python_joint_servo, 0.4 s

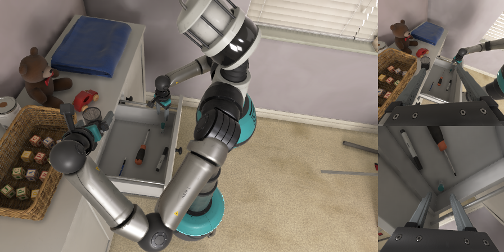R joints 9 48 -44 108 -139 82 -16, 274 -222 160, -1 -2 -100, 86 -51 0, 46. L joints 27 59 4 113 -65 87 -17, 366 185 585, 22 -82 -52, -86 -41 29, 80. Torso joints 364. Camera 58 597 1199, 5 -61 -79, -97 -22 10
right.servo_j([0.163, 0.844, -0.764, 1.894, -2.431, 1.426, -0.282])
right.gripper.move(0.046)
left.servo_j([0.473, 1.031, 0.075, 1.970, -1.129, 1.513, -0.296])
left.gripper.move(0.080)
torso.move(0.364)

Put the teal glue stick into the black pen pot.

right.servo_j([0.166, 0.843, -0.766, 1.893, -2.432, 1.430, -0.284])
right.gripper.move(0.043)
